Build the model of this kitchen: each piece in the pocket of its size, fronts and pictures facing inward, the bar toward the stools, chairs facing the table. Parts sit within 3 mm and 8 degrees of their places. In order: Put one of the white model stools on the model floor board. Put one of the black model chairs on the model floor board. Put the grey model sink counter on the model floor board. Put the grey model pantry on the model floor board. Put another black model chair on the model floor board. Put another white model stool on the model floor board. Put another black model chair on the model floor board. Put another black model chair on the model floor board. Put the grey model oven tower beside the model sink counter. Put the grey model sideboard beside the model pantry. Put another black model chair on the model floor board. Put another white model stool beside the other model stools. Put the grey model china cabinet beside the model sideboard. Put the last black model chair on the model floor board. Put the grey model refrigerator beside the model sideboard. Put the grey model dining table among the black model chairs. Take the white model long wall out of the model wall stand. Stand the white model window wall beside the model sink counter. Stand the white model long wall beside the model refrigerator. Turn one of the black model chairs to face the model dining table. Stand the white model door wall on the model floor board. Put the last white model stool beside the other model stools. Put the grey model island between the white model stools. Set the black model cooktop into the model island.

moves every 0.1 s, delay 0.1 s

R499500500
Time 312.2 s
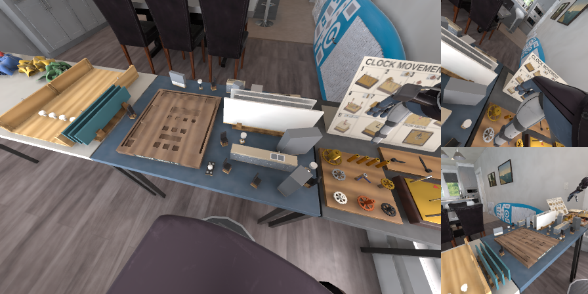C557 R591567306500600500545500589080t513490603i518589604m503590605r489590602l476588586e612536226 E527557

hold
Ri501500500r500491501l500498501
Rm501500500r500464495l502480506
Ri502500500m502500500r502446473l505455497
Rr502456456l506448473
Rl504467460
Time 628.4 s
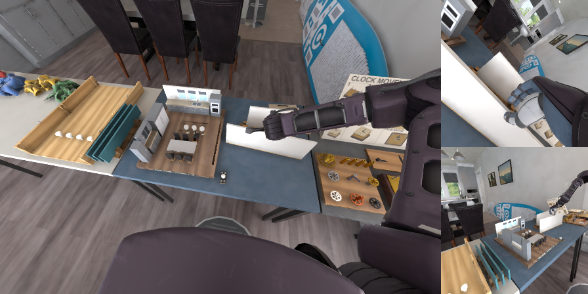C558 R550618341522597509527485595018t513524604i520555605m505555606r492534556l482533550e584538291 E510558

R499488499
R499489499
R499493499
hold
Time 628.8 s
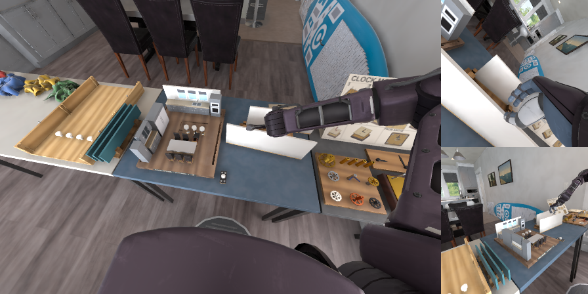C558 R550613341522597509527485595018t513524604i520555605m505555606r492534556l482533550e585535289 E510558

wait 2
R499498500
R499494500e499493500
R499489499e499488500
R499484499e500484500
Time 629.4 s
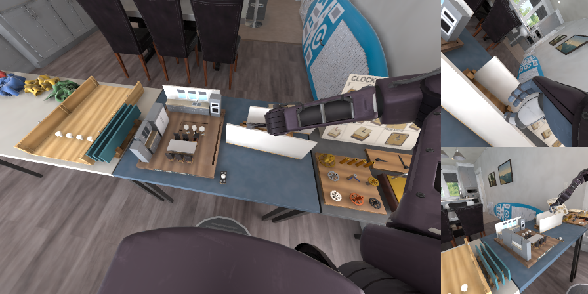C558 R550612341522597509527485595018t513524604i520555605m505555606r492534556l482533550e584534289 E510558

R499479499e501480500
R499475499e501476499
R499473499e501475498
R499476499e501478499
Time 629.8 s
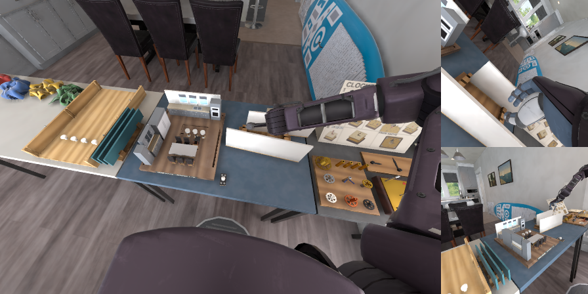C558 R550612341522597509527485595018t513524604i520555605m505555606r492534556l482533550e584534289 E510558

R498477500e500479500
R498480500e500480500
R499481499e500481500
R499480499e501480500
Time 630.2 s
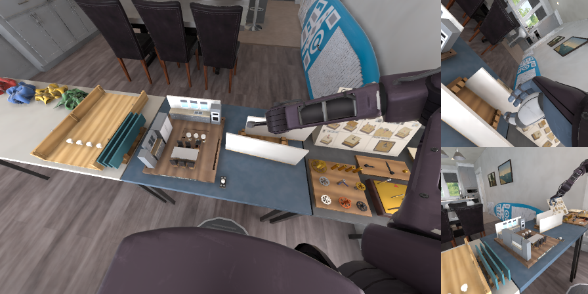C558 R550611341522597509527485595018t513524604i520555605m505555606r492534556l482533550e584533289 E510558

R499478499e500478500
R499479499e500479500
R499478499e500479500
R499478499e500479500
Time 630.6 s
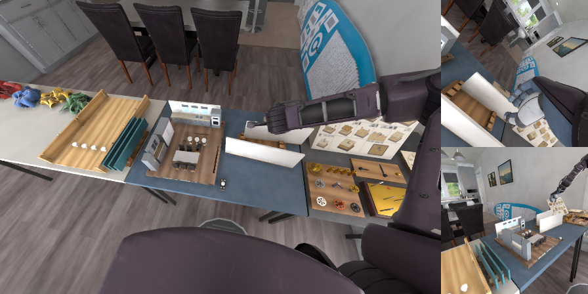C558 R550611341522597509527485595018t513524604i520555605m505555606r492534556l482533550e584533289 E510558

R499478500e500479500
R498478500e500479500
R498478499e500479500
R499478499e500479500
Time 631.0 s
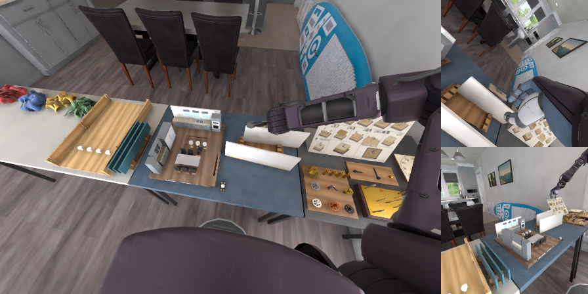C558 R550611341522597509527485595018t513524604i520555605m505555606r492534556l482533550e584533289 E510558

R499478499e501478500
R499477499e500478500
R499478499e500478500
R499482499e500480501
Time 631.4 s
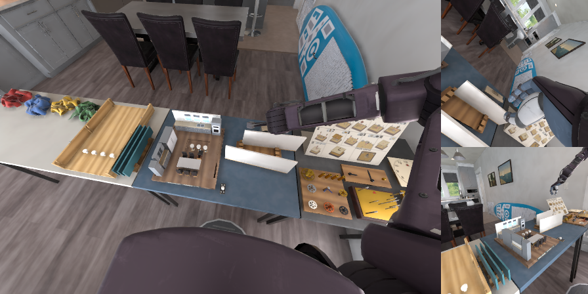C558 R550611341522597509527485595018t513524604i520555605m505555606r492534556l482533550e584533289 E510558

R498488499e499486502
R498493500
hold
hold
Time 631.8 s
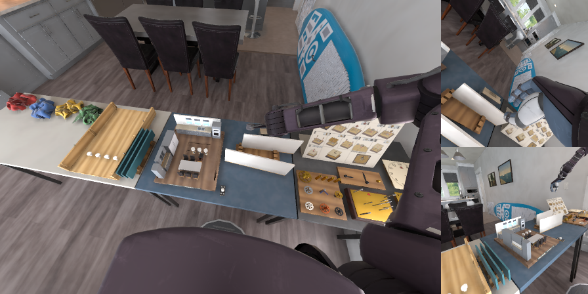C558 R550613341522597509527485595018t513524604i520555605m505555606r492534556l482533550e584534290 E510558

hold
hold
B502501503
R499499499 B507503513
